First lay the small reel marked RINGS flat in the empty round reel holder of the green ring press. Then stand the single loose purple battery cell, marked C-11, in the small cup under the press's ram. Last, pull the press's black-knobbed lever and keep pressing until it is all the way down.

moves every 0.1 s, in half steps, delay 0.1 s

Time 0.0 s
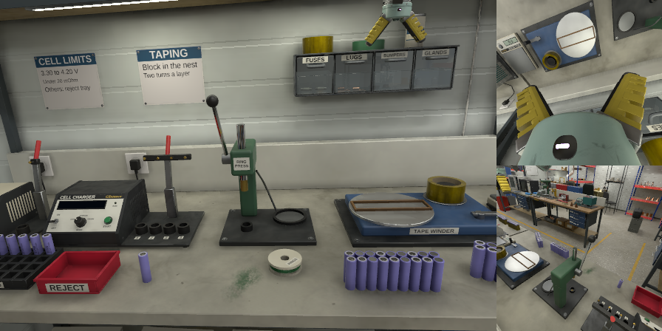C517 R600491486500600500402500521087e563445472

hold
R489508498
R470524496500498500500
R448542495
R427558493500496500500
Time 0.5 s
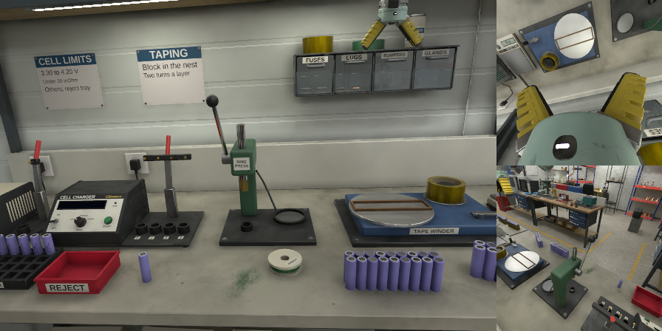C517 R596494485500600500402500520087e560446470

R418564487500494500500
R414564475500492500500
R413558466500492500500
R414554458502492499500
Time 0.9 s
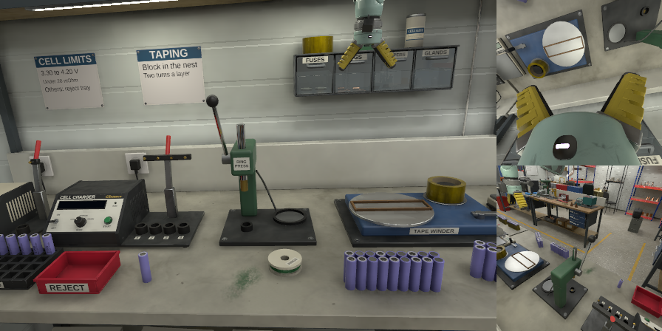C517 R576509480500600500401500515087e549457450

R417552451500492500500e486540400
R417550448500490500500e498542404
R419546444501490502500e508536407
R420544442501490502500e512530416
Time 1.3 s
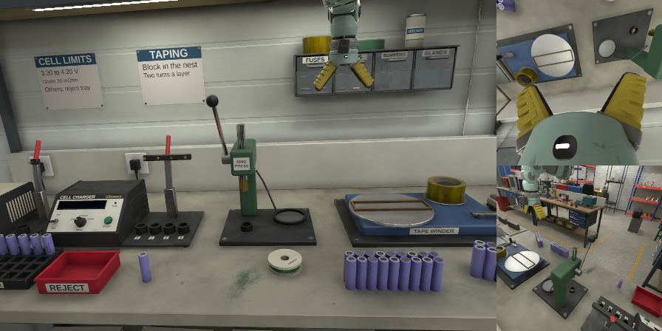C517 R558520469500600500400500508087e548465429

R419542437500490500500e516528425
R420540432500488500500e518530436
R425536428501488502500e522526441
R427532424500488503500e517518448
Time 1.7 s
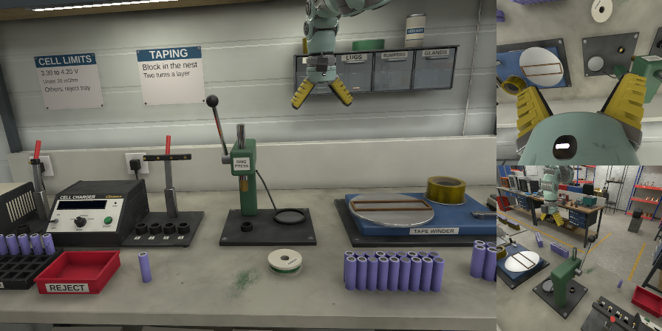C517 R541529454501600500400501499087e552471415

R429526420500488503500e513514456
R432522418500488500500e511514460
R443520430500490500500e505512472
R454518449498492501500
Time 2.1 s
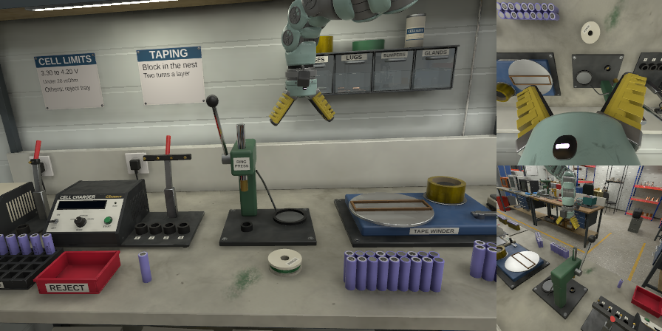C517 R527534437501600500400501490087e554474407

R473514472498494501500
R489506491
hold
hold
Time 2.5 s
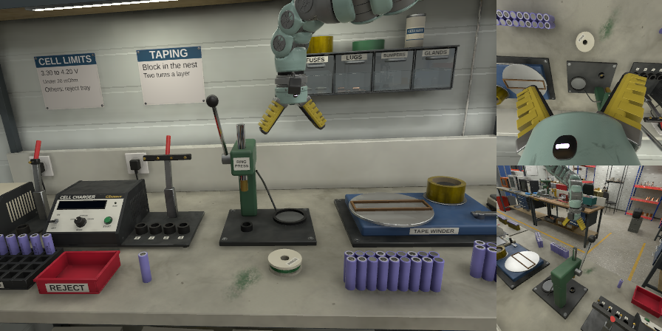C517 R524536434500600500401500488087e553474406

hold
R500502500
R500508500e502508499
R500518500e502518499
R500526500e502528499
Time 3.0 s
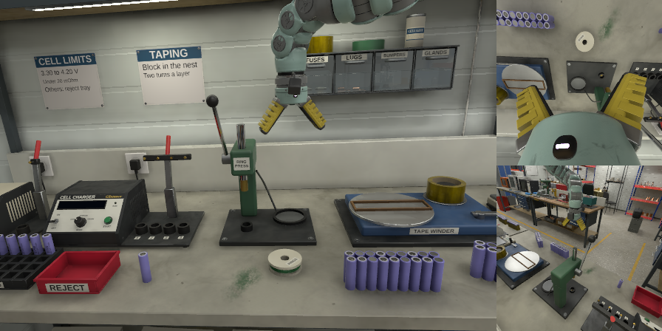C517 R524537434500600500401500488087e553476406

R500534500e500534497
R500542500e500542497
R500550500e502548499
R500556500e501550502
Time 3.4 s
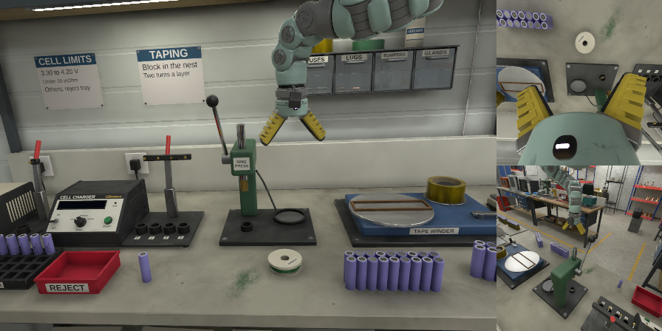C517 R524545434500600500401500488087e553485406

R500554500e501548502
R500548500e502544499
R500544500e502544499
R500544500e502544499
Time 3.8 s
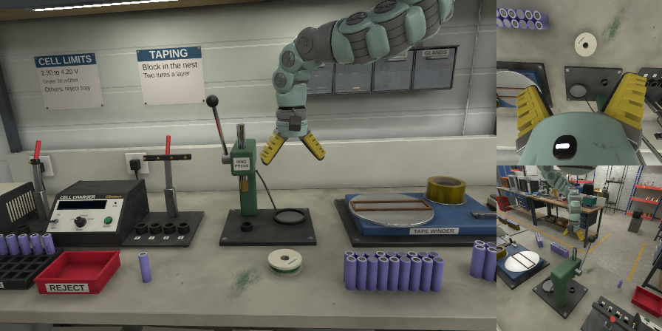C517 R524557434500600500401500488087e553495406

R500544500e502544499
R500544500e502544499
R500546500e502544499
R500544500e500542497
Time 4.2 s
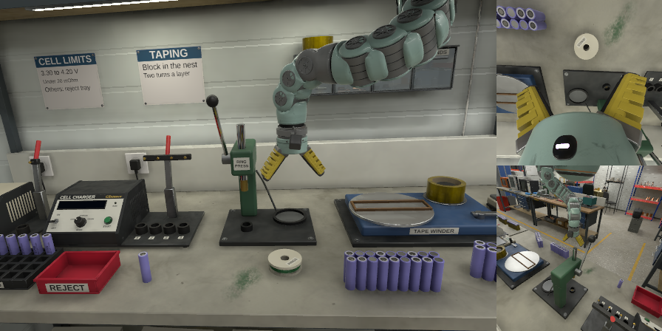C517 R524566434500600500401500488087e553505406

R500544500e500542497
R500544500e502544499
R500546500e502544499
R500546500e502544499
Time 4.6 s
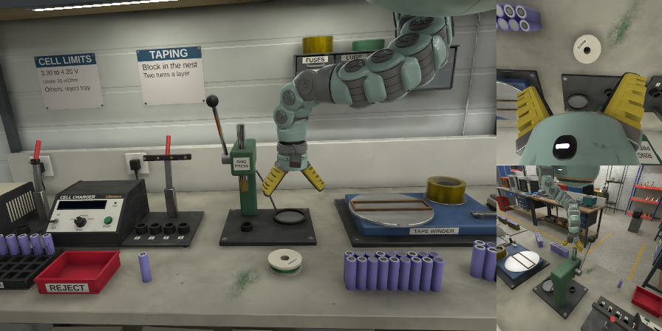C517 R524574434500600500401500488087e553512406

R500544500e502544499
R500544500e502544499
R500542500e502542499
R500542500e502540499
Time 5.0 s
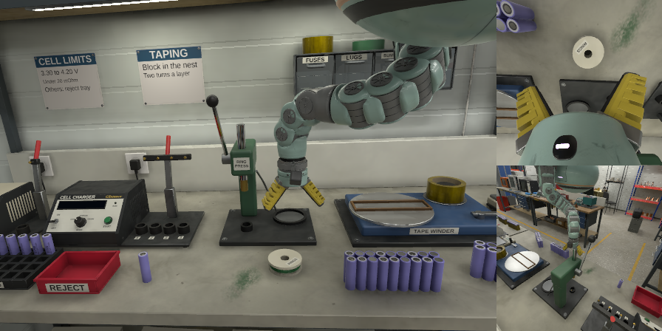C517 R524585434500600500401500488087e553524406

R500540500e502540499
R500540500e502540499
R500540500e502540499
R500542500e502540499
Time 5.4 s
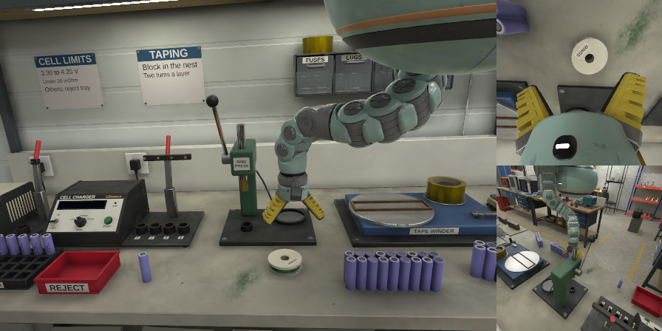C517 R524594434500600500401500488087e553533406

R500542500e502540499
R501540502e500540497
R501534502e500538497
R500528500e499532496
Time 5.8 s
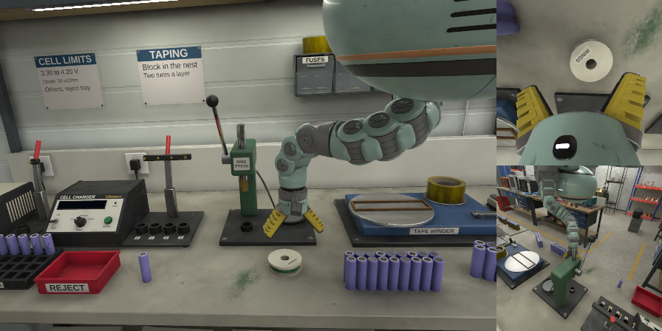C517 R524603434500600500401500488087e553541406

R499518498e500520497
R500510500
hold
hold
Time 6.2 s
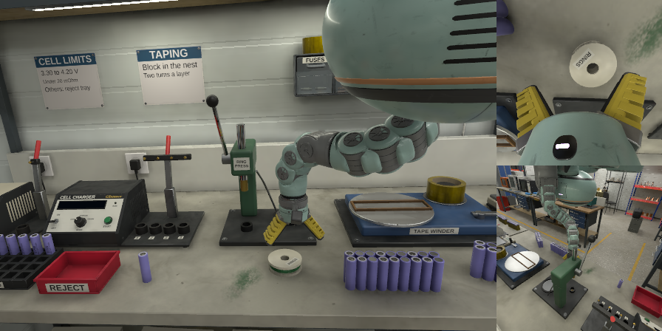C517 R524606434500600500401500488087e553544406

R500500500
hold
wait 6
R482512495500498500500
R467524491500496500500
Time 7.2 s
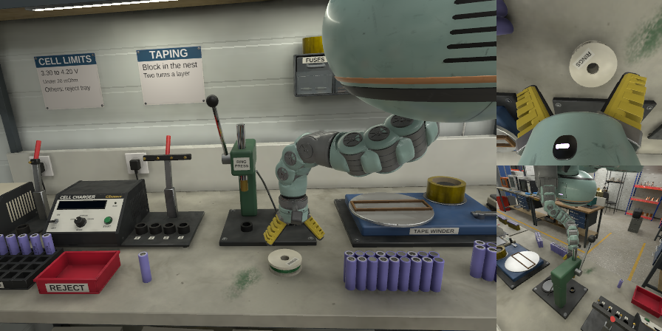C517 R523607433500600500401500487087e552544406

R467540491501496502500
R478550493501496502500
R488546496
R496534498
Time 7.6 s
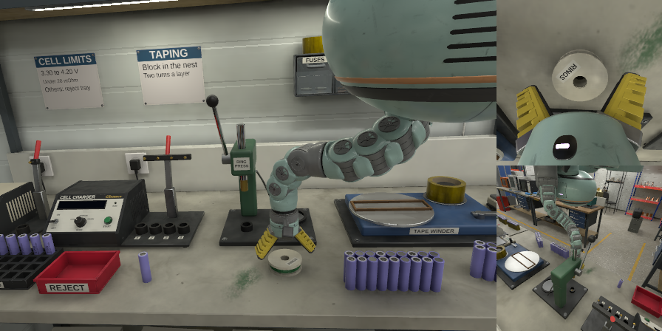C517 R518616432500600500401500484087e549549410

R500518500
hold
hold
R500500500500500500460
R500500500500500500460
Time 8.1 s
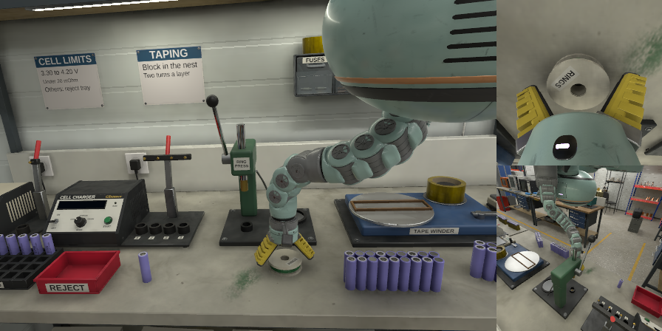C517 R518618432500600500401500485087e549550410

R501500502500500500460
hold
R500500500500500500460
R500500500500500500460
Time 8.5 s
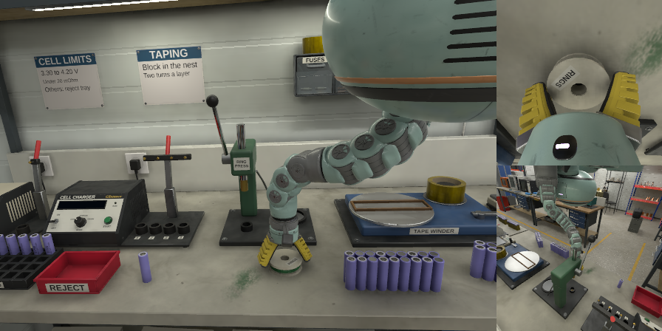C517 R518618432500600500401500485075e549550410

R499500498500500500490
R500500500500500500490
R500500500500500500490
hold
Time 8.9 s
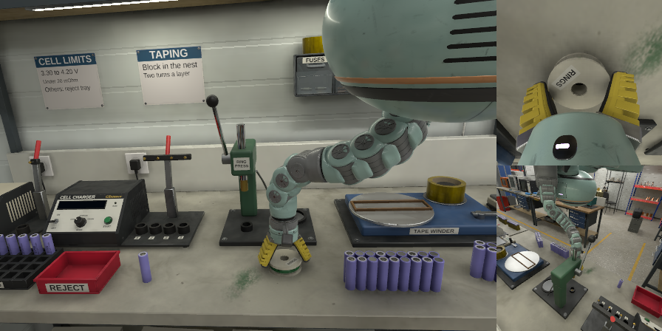C517 R518618432500600500401500485075e549550410

hold
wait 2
R500478500
R501454504
R504440527500498500500
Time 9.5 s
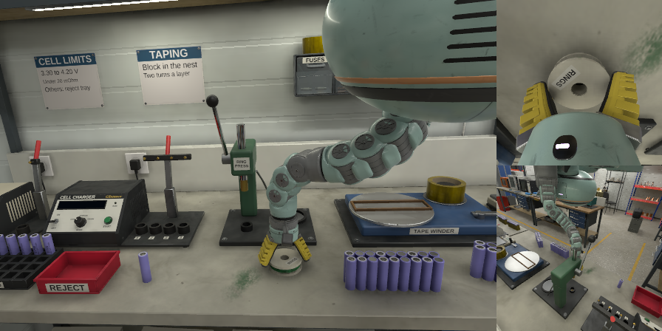C517 R518615432500600500401500485074e549548409

R509442557
R514456586500498500500
R517474601499496498500
R520486611500494500500
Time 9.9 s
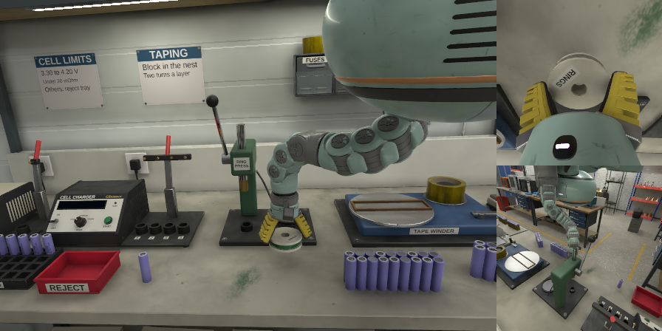C517 R520605445499600500401499483074e547546417

R518492612
R518496612500496500500
R518498609500494500500
R520498611501494502500
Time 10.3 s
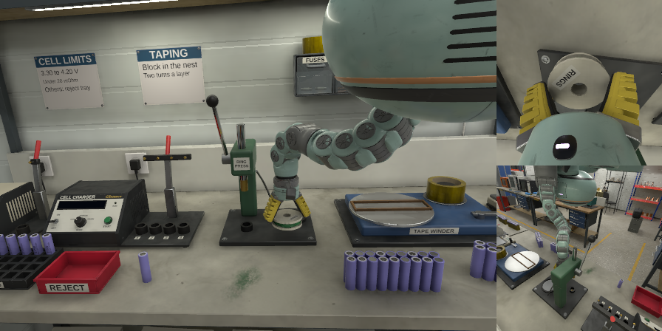C517 R524604469500600499402500480074e545548437

R521500605500494500500
R516498584501494502500
R512498555501492502500
R507500527
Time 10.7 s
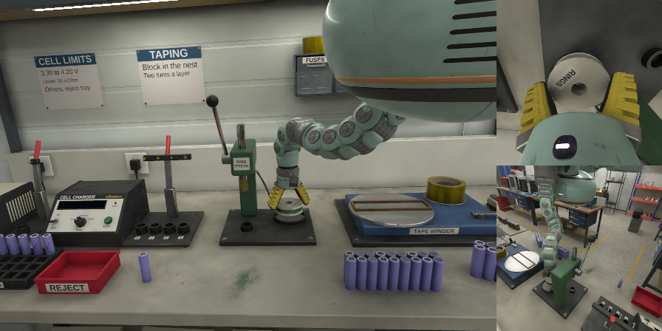C517 R527604489500600500403499475074e547548454

hold
hold
hold
hold
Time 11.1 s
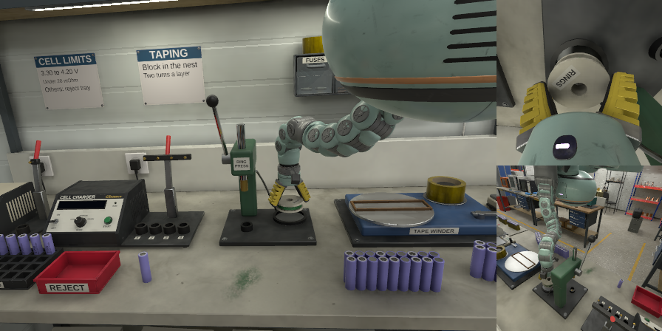C517 R528604491500600500404500473074e547548455

hold
hold
R497500500
hold
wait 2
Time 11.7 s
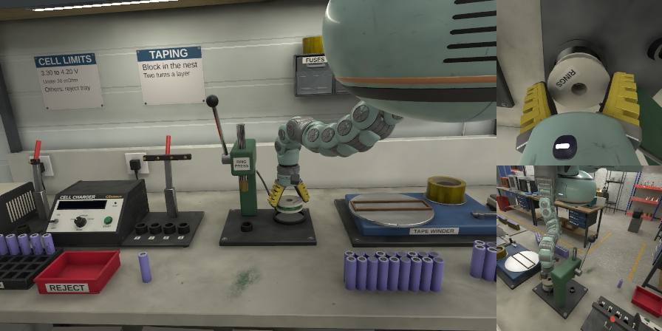C517 R528604491500600500404500473074e547548455

R500502500494500499500
R500504500486500498500
R498506501482500498500
R500506500479500498500
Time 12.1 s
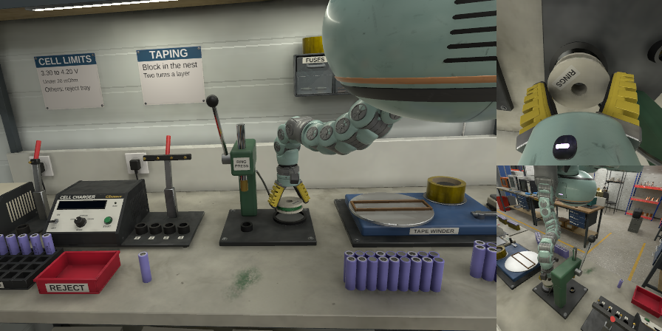C517 R528605491501600492404499473074e547547460

R500508497479500498500
R500506500479500498500
R498506501479500498500
R500506500480500497500
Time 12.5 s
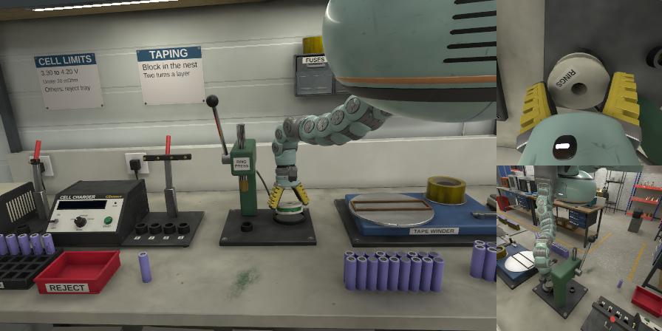C517 R528607490503597478404497473074e547544467

R502506499483500497500
R501506502487500499500e505480548
R501504502487500499500e500476549
R505508497487498499500e492476545
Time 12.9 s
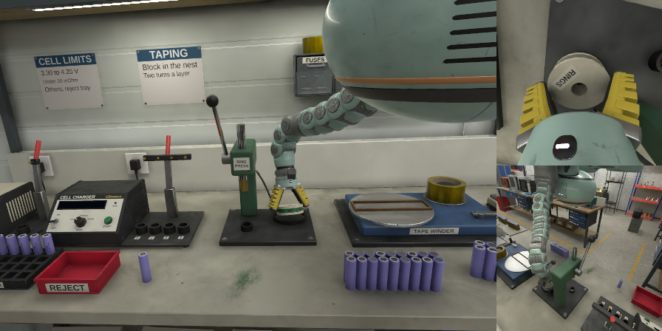C517 R528609490505594465404496474074e548538482

R506504498489500498500
R497498502493502500500
R494496502
Re491504491
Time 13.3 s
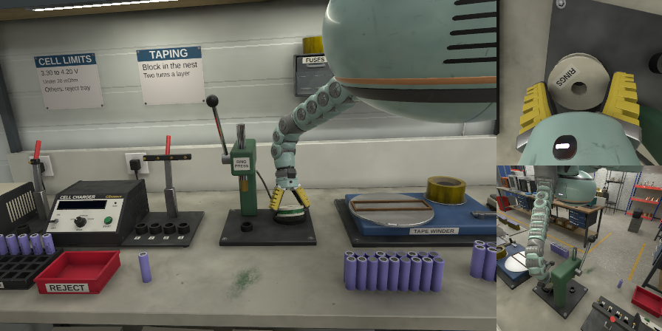C517 R528609490505591460403494475073e545535486

R503500498499498498490
R502500499499498498490
R503502498499500498490
R502502496499500498490
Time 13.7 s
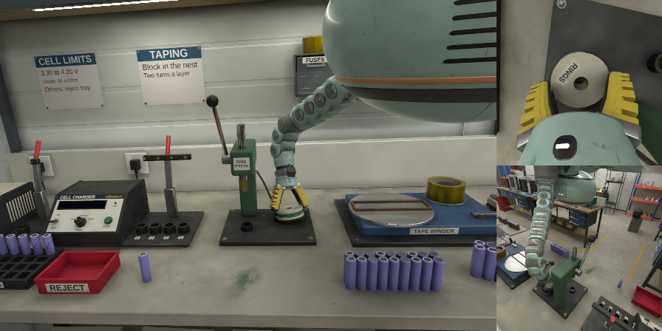C517 R528608491506591460404494474067e544534486

R501504494499500498490
R500508493499500498490
R500508490499500498490e496502498
R500508490502500499490e496500498
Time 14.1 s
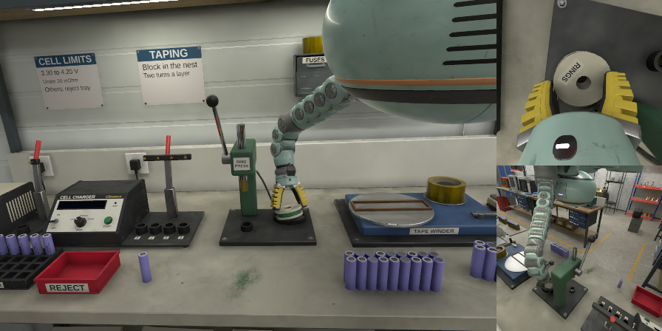C517 R528608491505591459404494474063e544534487

Re500502497
R499508488499500498490
R499508488499500498490
R499508488499500498490
